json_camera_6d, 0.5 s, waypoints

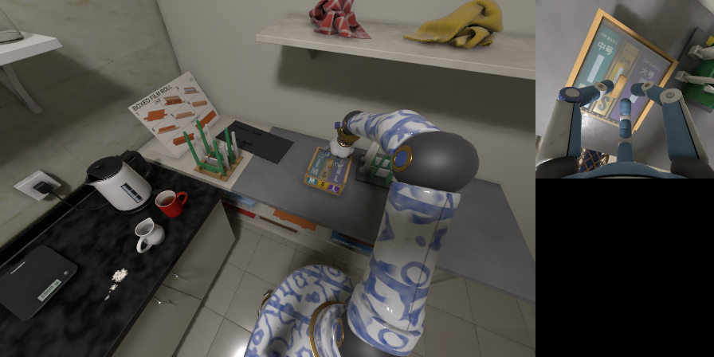R 292 -88 802, 9 32 94, 90 37 -22, 25, tips 0 -27 147, 16 10 145, -13 9 146. Base. Camera 1525, 0 -62 -78
{"arm": {"position": [0.292, -0.088, 0.802], "rotation": [0.417, -0.872, 0.257, 0.904, 0.369, -0.217], "gripper": 0.025, "thumb": [0.000, -0.027, 0.147], "index": [0.016, 0.010, 0.145], "middle": [-0.013, 0.009, 0.146]}, "base": [0.000, 0.000, 0.000]}

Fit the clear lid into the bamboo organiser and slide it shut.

{"arm": {"position": [0.282, -0.091, 0.724], "rotation": [0.395, -0.919, 0.009, 0.911, 0.390, -0.135], "gripper": 0.079, "thumb": [0.000, -0.052, 0.147], "index": [0.042, 0.025, 0.147], "middle": [-0.042, 0.024, 0.147]}, "base": [0.000, 0.000, 0.000]}
